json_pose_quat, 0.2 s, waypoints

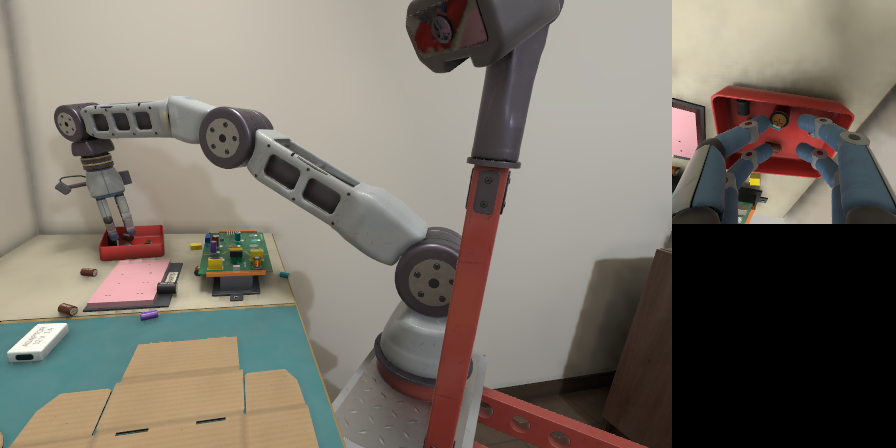R 1045 85 849, -10 -18 -98, 89 -46 -1, 30, tips 19 -23 147, 18 23 147, -18 22 146, -18 -22 146. Base. Camera 224 591 1129, 43 -87 -26, -88 -46 8
{"arm": {"position": [1.045, 0.085, 0.849], "rotation": [0.051, 0.848, 0.519, -0.090], "gripper": 0.030, "thumb": [0.019, -0.023, 0.147], "index": [0.018, 0.023, 0.147], "middle": [-0.018, 0.022, 0.146], "ring": [-0.018, -0.022, 0.146]}, "base": [0.000, 0.000, 0.000]}

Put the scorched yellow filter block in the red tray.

{"arm": {"position": [1.045, 0.085, 0.868], "middle": [-0.018, 0.023, 0.146], "ring": [-0.018, -0.023, 0.146]}}
